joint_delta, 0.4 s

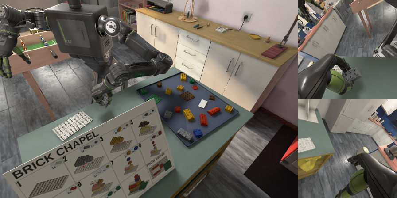R joints 109 47 -86 137 -105 92 -91, 379 -129 226, 0 0 -100, 100 0 0, 96, tips 15 -12 123, 21 106 124, 4 106 125, -13 107 122, -28 104 102. L joints 23 62 -18 117 98 -84 -50, 351 249 72, 0 0 -100, -4 100 0, 27, tips 15 -25 124, 24 -67 126, 7 -67 125, -10 -43 56, -22 -42 51. Torso joints 416. Base. Camera 859 588 626, -71 -16 -69, -22 98 1

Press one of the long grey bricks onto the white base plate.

R500501501501501500501500 L708300354333439384428485t501490498i500506498m500504499r499500500l500500500 B500500500
